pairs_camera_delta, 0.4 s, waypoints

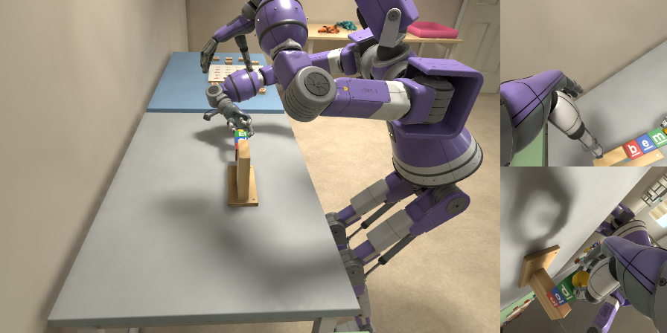R -35 -115 1198, 7 54 -84, 88 37 31, 25, tips 15 27 124, 24 67 126, 7 67 126, -10 43 56. L -60 -267 931, -4 84 53, 100 0 8, 96, tips 15 12 123, 21 -106 124, 4 -106 125, -13 -107 122. Base. Camera 655, 4 -84 -53

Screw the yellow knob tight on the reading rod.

R: position x=+0 y=+0 z=+0 rotation rx=-0.3 ry=+1.0 rz=-1.5 grip=+7 thumb thumb_x=+0 thumb_y=-4 thumb_z=+0 index index_x=+0 index_y=+3 index_z=+0 middle middle_x=+0 middle_y=+4 middle_z=-1 ring ring_x=+0 ring_y=+0 ring_z=+0 | L: position x=+0 y=+0 z=+0 rotation rx=+0.1 ry=+0.1 rz=-0.1 | base forward=+0 left=+0 turn_left=+0.0
